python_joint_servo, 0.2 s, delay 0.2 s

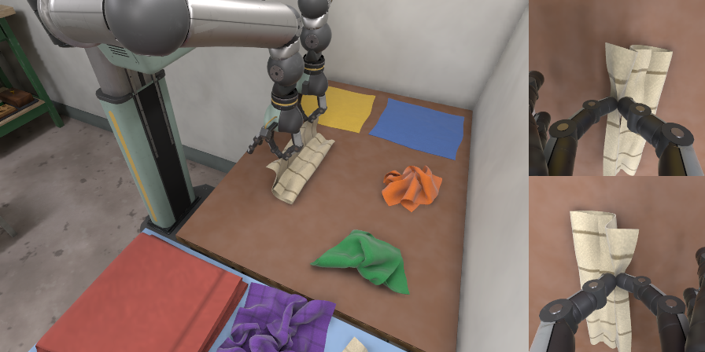R joints 104 23 -111 108 -72 7 -6, 478 -87 905, 0 -1 -100, -100 -1 0, 0, tips 0 -9 145, 23 82 144, 0 6 146, -23 78 145. L joints 106 24 -114 110 -70 8 -6, 476 100 904, 0 1 -100, 100 0 0, 0, tips 0 10 146, 23 -77 145, 0 -7 147, -23 -78 145. Torso joints 717. Base. Camera 726 -655 1429, -34 63 -70, 89 45 -2
right.servo_j([1.814, 0.400, -1.935, 1.889, -1.254, 0.128, -0.109])
right.gripper.move(0.000)
right.move_thumb(0.000, -0.009, 0.145)
right.move_index(0.023, 0.082, 0.144)
right.move_middle(0.000, 0.006, 0.146)
right.move_ring(-0.023, 0.078, 0.145)
left.servo_j([1.850, 0.425, -1.984, 1.921, -1.217, 0.136, -0.102])
left.gripper.move(0.000)
left.move_thumb(0.000, 0.010, 0.146)
left.move_index(0.023, -0.077, 0.145)
left.move_middle(0.000, -0.007, 0.147)
left.move_ring(-0.023, -0.078, 0.145)
torso.move(0.717)
base.move(0.000, 0.000, 0.000)

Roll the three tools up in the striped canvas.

right.servo_j([1.810, 0.407, -1.953, 1.957, -1.231, 0.097, -0.054])
right.move_thumb(0.000, 0.008, 0.137)
right.move_middle(0.000, -0.017, 0.134)
right.move_ring(-0.023, 0.079, 0.145)
left.servo_j([1.842, 0.431, -1.997, 1.987, -1.199, 0.100, -0.049])
left.move_thumb(0.000, -0.009, 0.137)
left.move_index(0.023, -0.078, 0.145)
left.move_middle(0.000, 0.019, 0.132)
torso.move(0.716)
